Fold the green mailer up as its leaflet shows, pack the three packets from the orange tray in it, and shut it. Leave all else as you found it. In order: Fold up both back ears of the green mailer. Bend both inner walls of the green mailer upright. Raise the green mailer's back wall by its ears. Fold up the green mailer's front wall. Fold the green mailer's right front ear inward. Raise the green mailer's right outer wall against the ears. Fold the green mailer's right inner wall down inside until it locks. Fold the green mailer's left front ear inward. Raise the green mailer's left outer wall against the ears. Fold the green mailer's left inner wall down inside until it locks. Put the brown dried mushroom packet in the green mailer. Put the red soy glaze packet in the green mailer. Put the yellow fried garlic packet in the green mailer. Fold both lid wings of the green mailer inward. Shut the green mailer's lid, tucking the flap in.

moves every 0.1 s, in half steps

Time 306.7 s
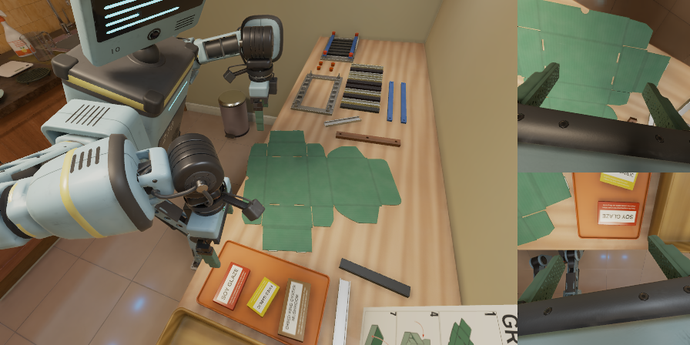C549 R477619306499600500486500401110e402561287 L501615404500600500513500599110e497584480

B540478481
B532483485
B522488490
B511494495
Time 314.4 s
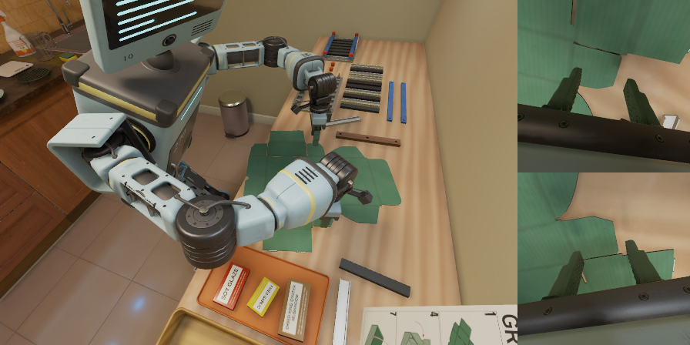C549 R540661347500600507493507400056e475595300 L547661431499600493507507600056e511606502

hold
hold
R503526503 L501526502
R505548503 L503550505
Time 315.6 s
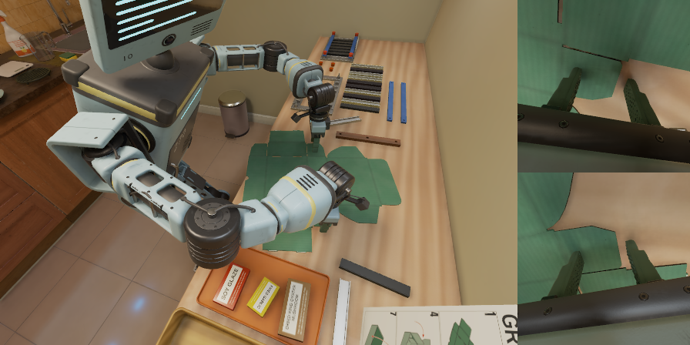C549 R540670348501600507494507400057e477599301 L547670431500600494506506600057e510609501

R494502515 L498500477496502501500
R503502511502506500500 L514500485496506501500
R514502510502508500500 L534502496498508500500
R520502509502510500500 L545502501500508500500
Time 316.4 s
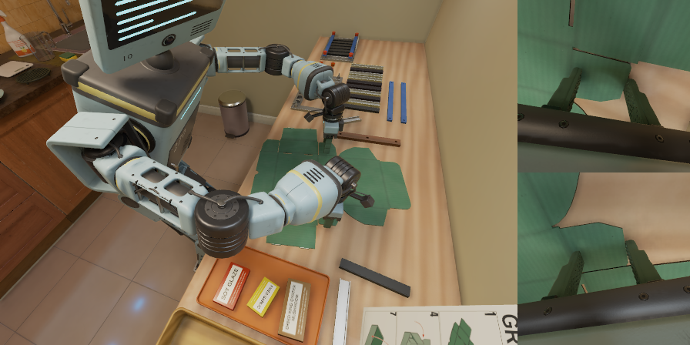C549 R545670351501600506484506402057e480600307 L560670429499600493517507598056e513609493

R508502510 L511502490
L500500490
R504498509502500499500
R502494509 L496494491
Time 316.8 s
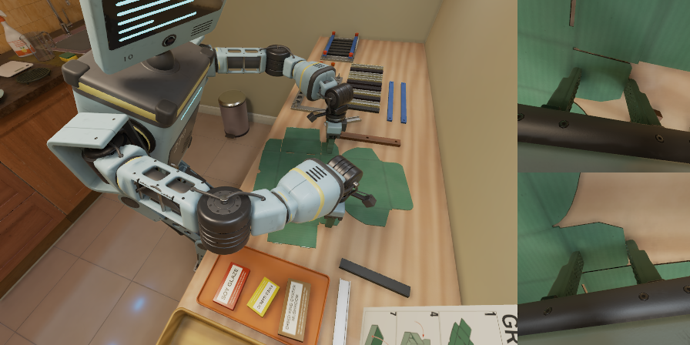C549 R546670352501600505483506402057e481599308 L562670429499600494517506598057e513609492

R501484511 L496484491
R502470515 L496470484
R503458521 L495460480
R503456528 L492456473
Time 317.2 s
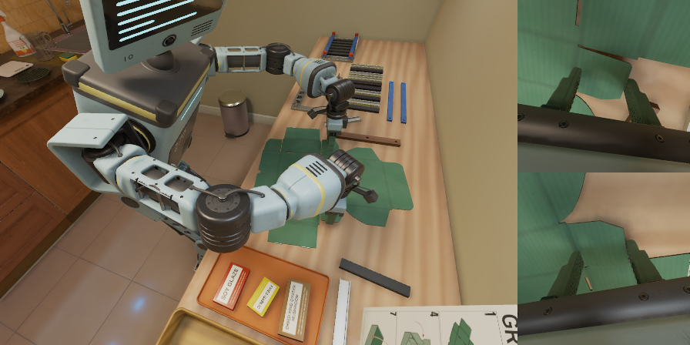C549 R546665352501600505482505402058e481597308 L561665428499600494517506598058e513607491

R506460534 L492460465
R506466541 L491466461
R507472545 L490472456
R508480549 L491482452
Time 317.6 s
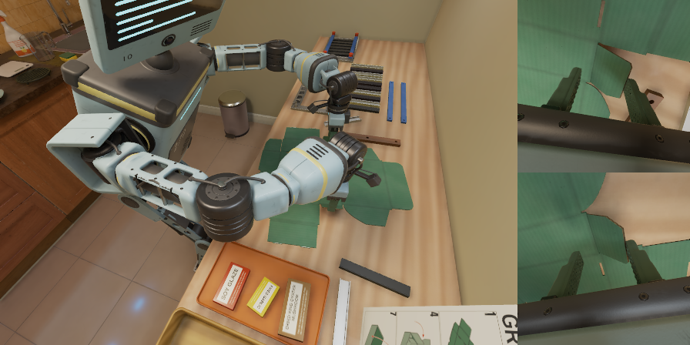C549 R547656358501600505483505402058e483593311 L560656422500600494517505598057e514603487

R507484545506500499500 L491486454495502503500
R504482517513500499500e494492492 L496482483489502503500
R498478481521500497500 L502478517480500505500
R494486457528500495500 L506486541470498505500
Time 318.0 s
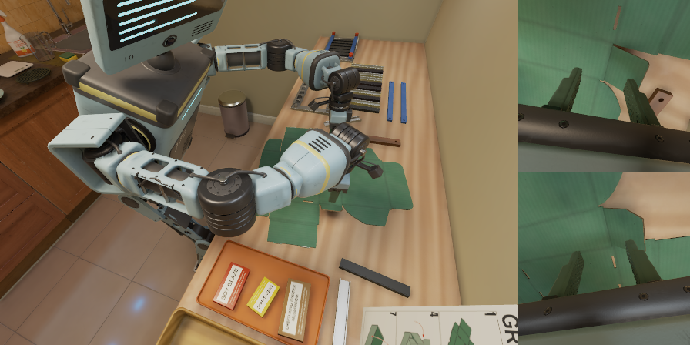C549 R548651361502599512483512402056e482591310 L560651419498599488517512598056e515602487

R491504452535500492500 L507504547464500505500
R491524454539500493500 L507524545461500507500
R494534457539500493500 L509534539461500507500
R495546462539500493500 L508546535461500507500
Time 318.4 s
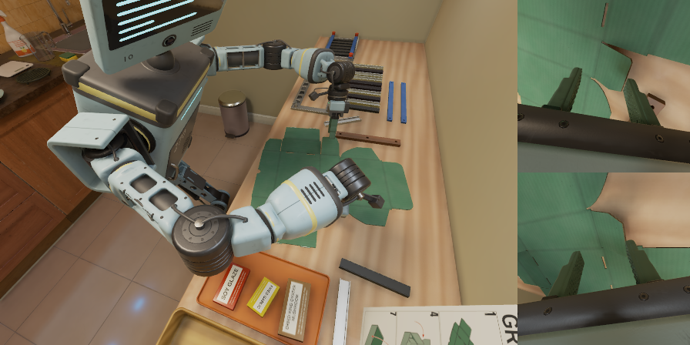C549 R546655352506592538484539409056e472600296 L561655429493592461516539591056e510610504

R497548472537502493500 L504548526463500507500
R502534507526502494500e484534488 L498534493474500506500
R508512541513500497500 L494510459485500502500
R509482554504498499500 L491482446
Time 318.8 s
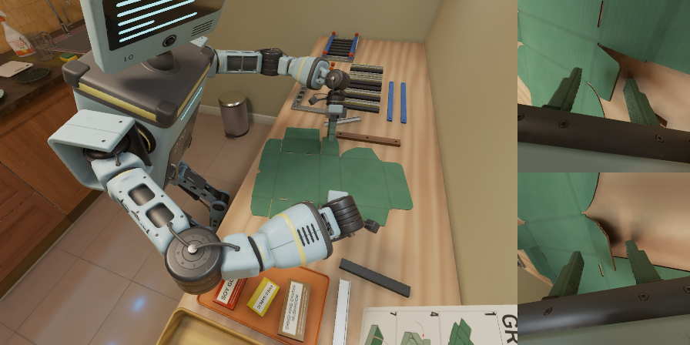C549 R546662351510583555485556419056e469608293 L561662429490583444515556581056e507618507

R507462547 L493462455
R506458549 L491458452
R509470554500500500492 L489472446500500500492
R512492559 L488492439
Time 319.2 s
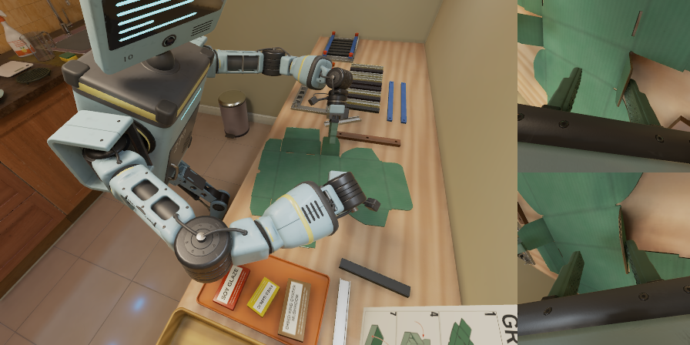C549 R548655364510582556486557419056e473605297 L559654417490582443514558580056e509616501

R512510559502500500484 L490512442500500500484
R510532552e521510530 L492532449
R508544541 L492544457
R505546528 L493546471
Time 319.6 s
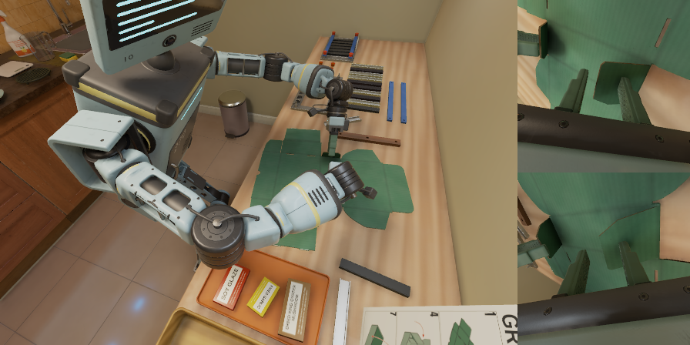C549 R550660375510582557486558419040e478607304 L557660406490582444515557581040e511618494

R502538515 L498538485
R501522506 L499522494
hold
hold
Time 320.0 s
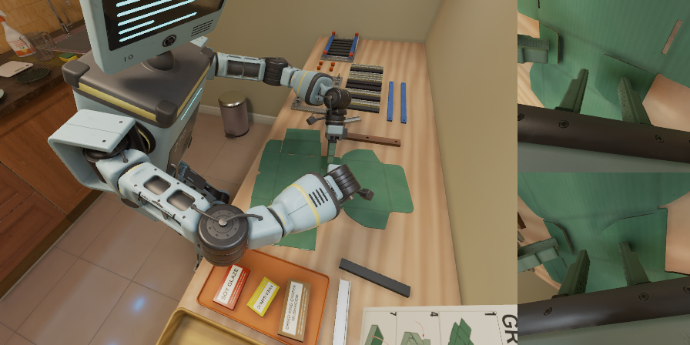C549 R551664377510582557486558420040e479610306 L557665404490582443515557581040e511621492

hold
R493468471496502501504 L503466513504500501504e504472509
R486434441489502501516 L505430528511502499516
R482414430479502503500 L505414545520502495500
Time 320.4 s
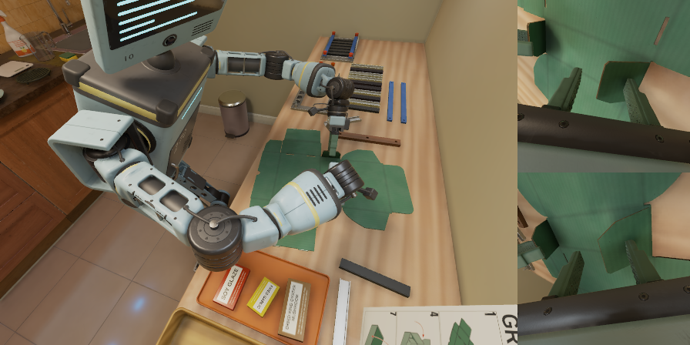C549 R549656369510585552485553417056e477605302 L558655408491585448516553583056e512615494

R473428434471500507500 L496430557530502495500
R455454433471498507500e475442469 L483456578530500495500
R431482427474500506500 L464484594526500496500
R415502426478500505500 L450502601521500497500
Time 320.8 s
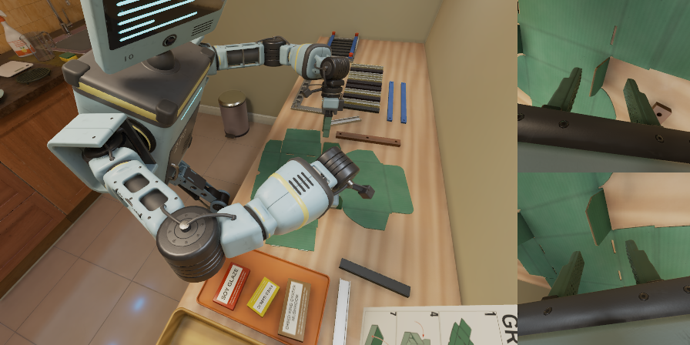C549 R538647354507594533483534408056e470594294 L553647425494594466517534592056e510606503

R411508427481500503500 L445508600521500497500
R411514427480500505500 L443516599521500497500
R414520429478498505500 L447522598521500497500
R430542433474498506500e452500468 L457542590526500496500
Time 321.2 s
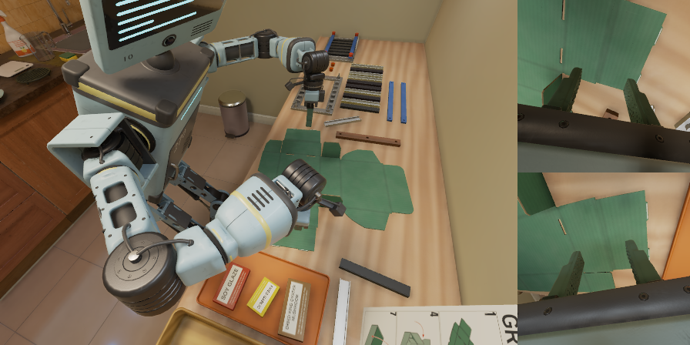C549 R519651338504598518482519403056e456593282 L541651447497598481517519597056e502604520

R449566440471500507500e473504483 L474566574528502497500e477504534
R473580460480500505500e491514494 L489580545519502498500
R492582484 L500580516508500500500
R499562496498500501500 L501562504
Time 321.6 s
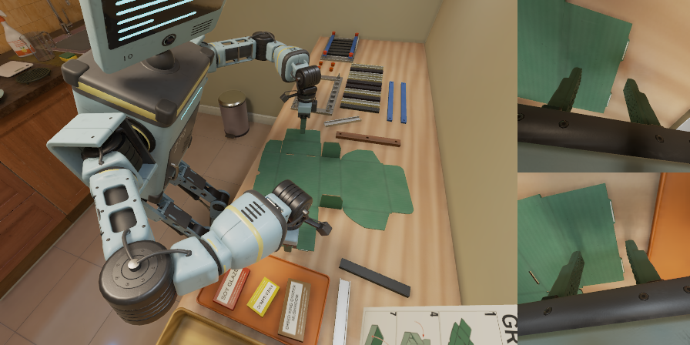C549 R514666331501600507482507402056e453596280 L539666455499600493518507598056e499607524

R500538500 L500536500
R500514502 L498514500
hold
hold
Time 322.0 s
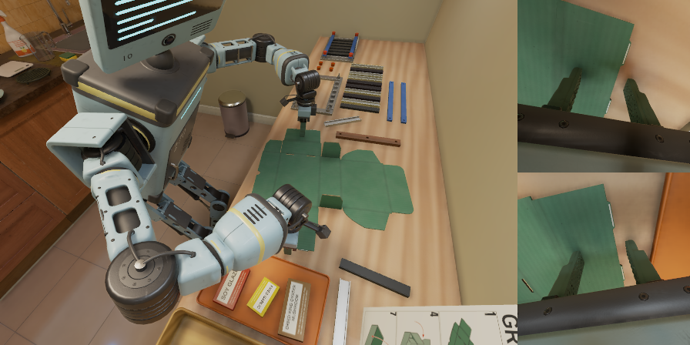C549 R514670331501600506482506402056e453597280 L539670455499600493518507598056e499609524

R500504510 L497504489
R499502520502502500500 L495502480500502500500
R502502527 L494502476
R502502523 L495500478
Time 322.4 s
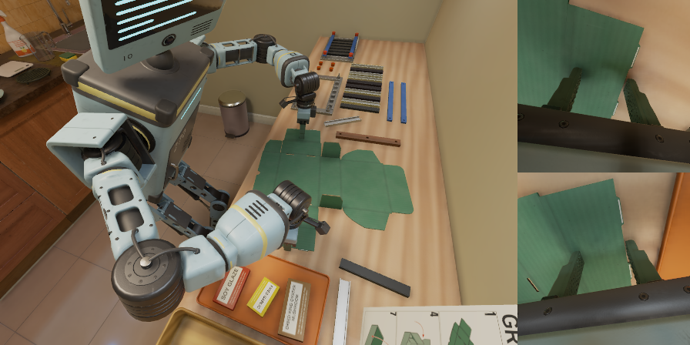C549 R514670334501600506481506402057e455598281 L538670452499600494519506598057e500609522

R502500517 L498500485498500501500
L499498487
R501494511 L499492489
R501484513 L497484489
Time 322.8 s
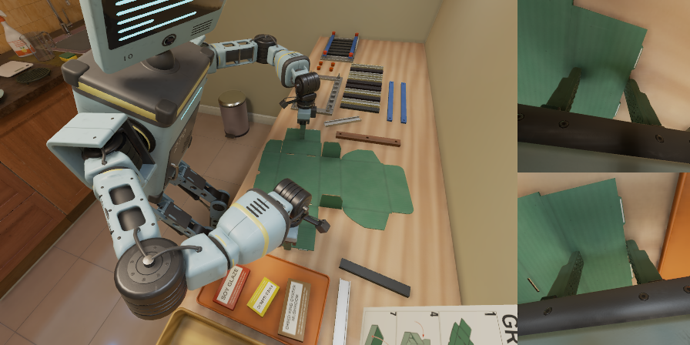C549 R514670334501600505481505402058e456598282 L538669452499600495519505598058e501609521

R504470517 L496470484
R505460522 L495460478
R505456530 L495456470
R505458536e512478509 L492460465
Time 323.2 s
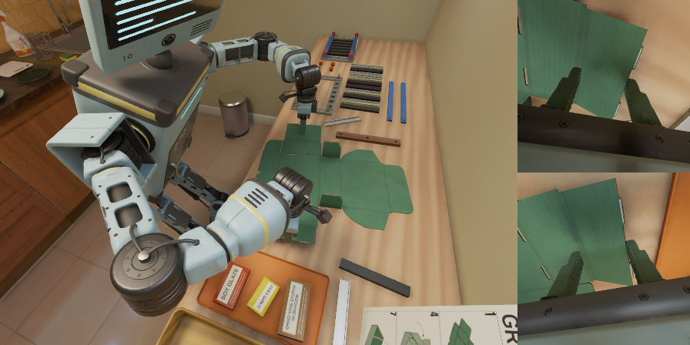C549 R515661336501600504481504402058e456595282 L538661449499600495518505598058e502607520

R508466541 L492466459
R509472546 L491474454
R510480550 L490482450
R509486546 L491486454
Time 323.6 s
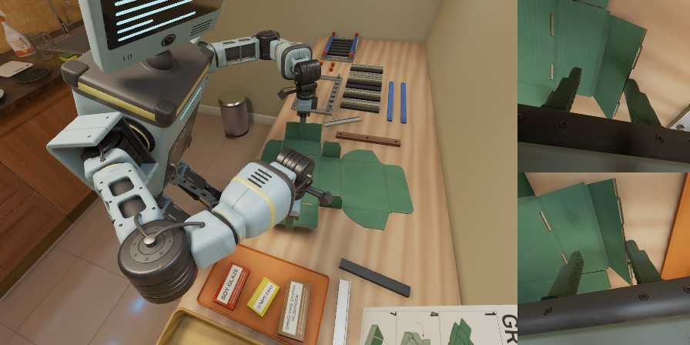C549 R516654344501600504481504402057e461590286 L536654442500600495518505598057e505604515

R504482517515498498500 L496482483487502503500
R498478485522500495500 L502478515478500505500
R493486461531500493500 L507486539469500507500
R491502454537500493500 L507504545463500507500
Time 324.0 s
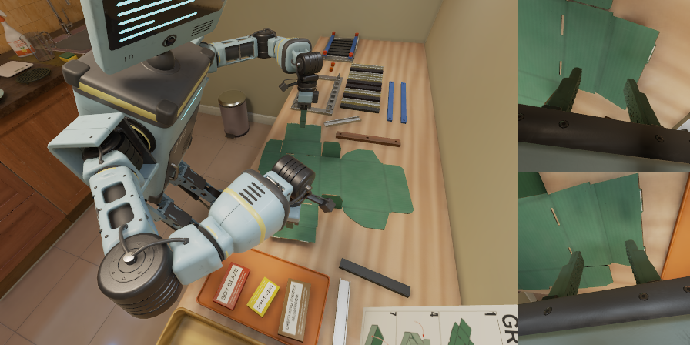C549 R515651340504598521482521404056e454592281 L537651446496598479519521596056e502604521

R491524452539500491500 L509524546461500507500
R494534457537500491500 L511534540461500507500e446522559
R495544464537500491500 L508544535461500507500
R496546474535500492500 L506546524463498507500
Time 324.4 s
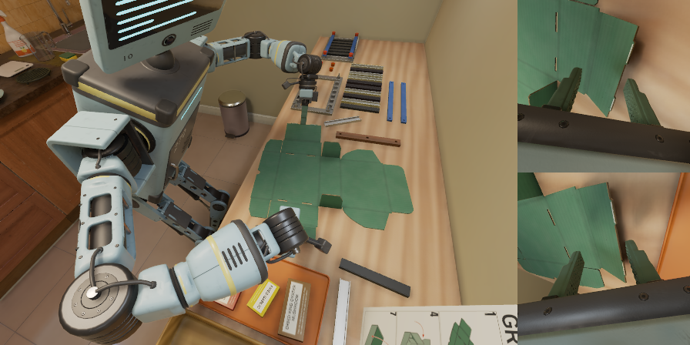C549 R514659332509587548484549414056e439600273 L538659454491587452517549586056e490610534

R501534506526502496500 L498534491474498506500
R509510539515500498500 L492512459485500502500
R511480554e525492508 L489480446
R511458554e527480509 L491456446
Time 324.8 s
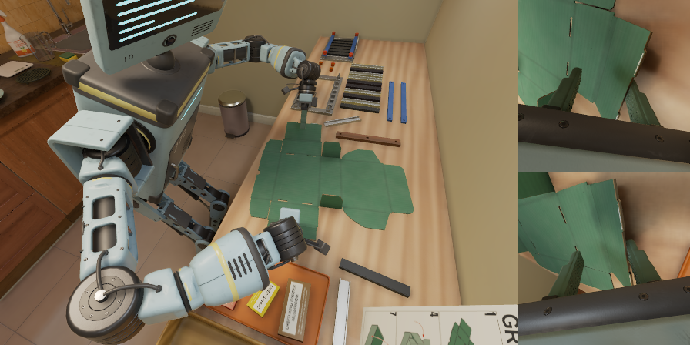C549 R515659340511582556485557419056e440603273 L537659446489582444515557580056e489614534

R512458561e532482512 L488456439
R512474569e541492518 L486476433
R513502571e544500521 L486502431
R514522569502500500500e544506523 L488522433
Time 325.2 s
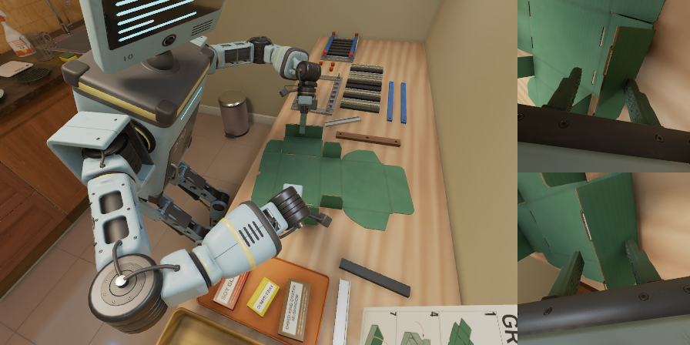C549 R518655352511582556485557419057e448601277 L535655434490582444516557581057e496613527

R513538557 L487540443
R509544539 L490544458
R503532521 L495530478
R500512508 L498512491
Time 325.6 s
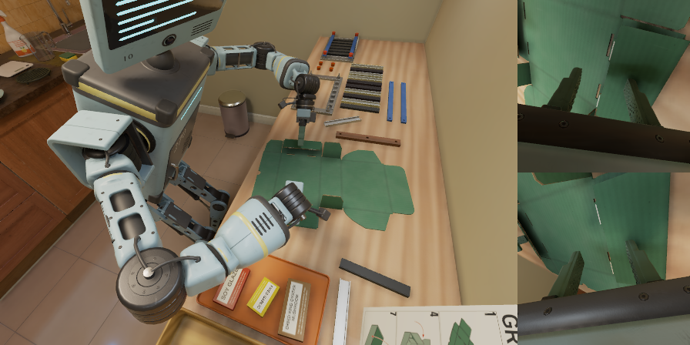C549 R519662361510582556485557419056e454603281 L533662425490582444516557581056e499617522

hold
hold
hold
R502460500494502501500 L504458501506502499500
R504422499484502504500 L508420500517502498494
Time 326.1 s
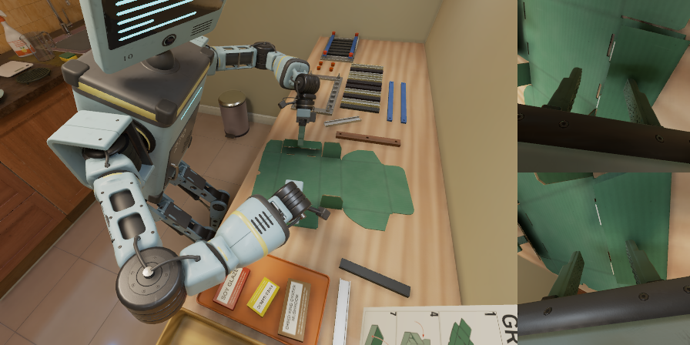C549 R519662361510583556484557419056e454602281 L533662425489583445516556581056e500615521

R519426498479498511500 L514428493527502500500e537444458
R533458500475498519500 L518466486532502506490e542454438
R545480501474498522500 L525496483535502509500
R549488500474496522494e572466569 L527510484536502511500
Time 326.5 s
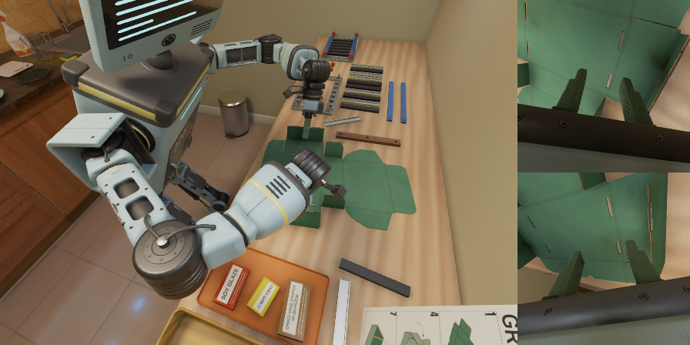C549 R526648361500592538479538410056e466593289 L537649423486593465516537592044e508605509

R554498499474496522500 L524522485536504511500
R560500498474496522500 L522526487535506509500
R563508497474496520500 L521530489533506508500
R563516495475494517500 L521530491531506508500
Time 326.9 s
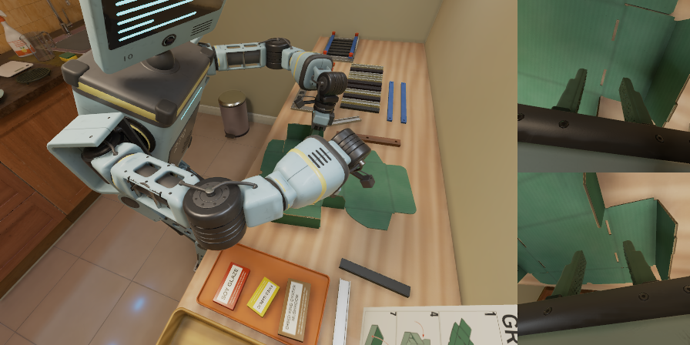C549 R536648360485596522478519404050e481590308 L541654420479597488517516597044e514603490

R555526495478494515500 L514536493525504506500
R542538496482494514500 L503546495516502502500
R523550499487496509500 L498544500508502502500
R502558500
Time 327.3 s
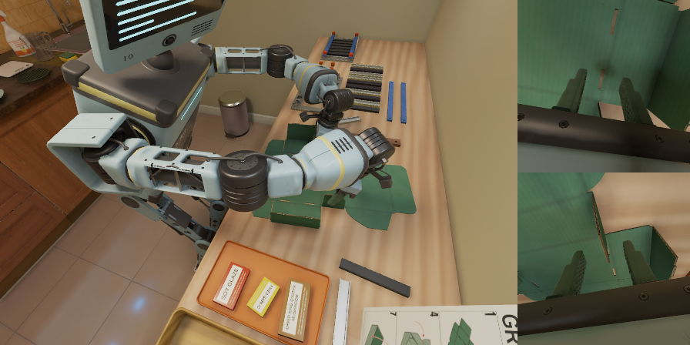C549 R547655360473596506481501402050e490595328 L543663419474597505519500598044e515606480

R492550500e499516494 L500504500
R492526498
hold
hold
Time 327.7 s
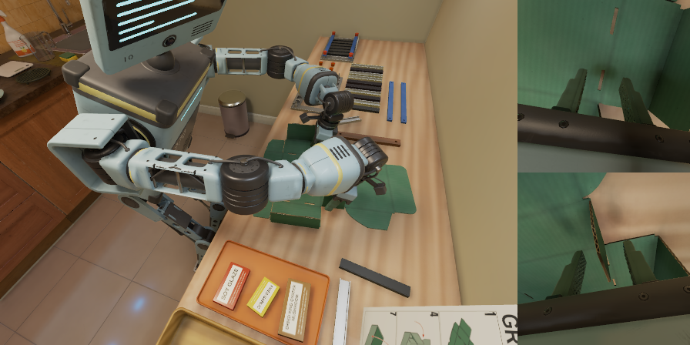C549 R546661360473596506481500402050e490597327 L543664419474597505520500598044e515606480

hold
R509502498500500500480 L505500503
R515502498500500500460 L509500506
R513500499500500500460 L509500504
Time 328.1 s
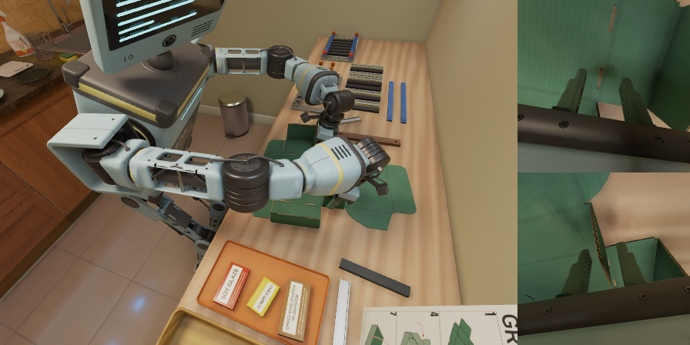C549 R548662360473596506481500402027e490598329 L544664419474597505520500598044e515606480

R504500499500500500473
L500500500
hold
R500500500
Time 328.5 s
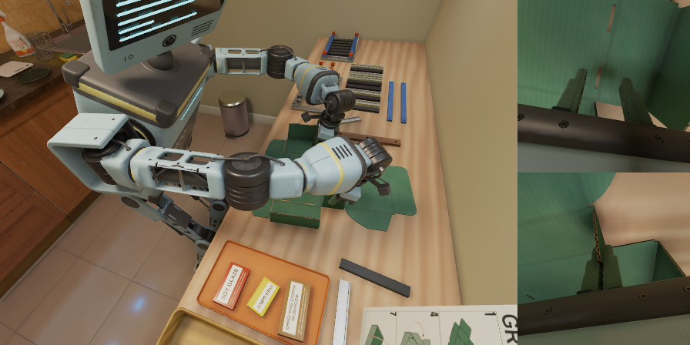C549 R548662359473596506481501402002e491598330 L545664420474597505520500598044e515606480

R500500500499500498500
R498498501495500486500
R493496502494500474500
R487494501494500468500
